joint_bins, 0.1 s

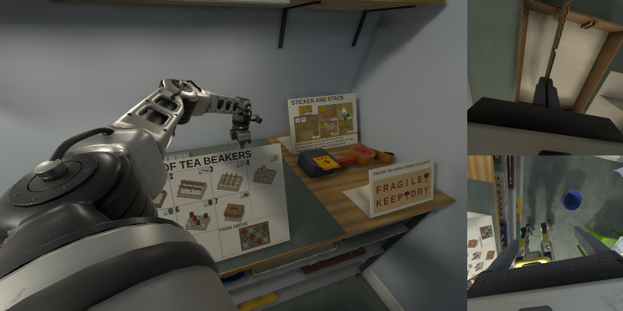R joints 140 45 -109 107 -52 98 -121, 358 -186 398, 0 0 -100, 0 -100 0, 110. L joints 94 56 -122 49 -67 68 -35, 500 534 89, 4 -1 -100, -38 -92 0, 2. Torso joints 437. Base. Head 52 36. Camera 94 69 523, 49 63 -59, 79 -61 0

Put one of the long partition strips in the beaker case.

128 128 128 128 128 128 128 255 127 128 128 128 128 127 128 0 128 128 128 128 128 128
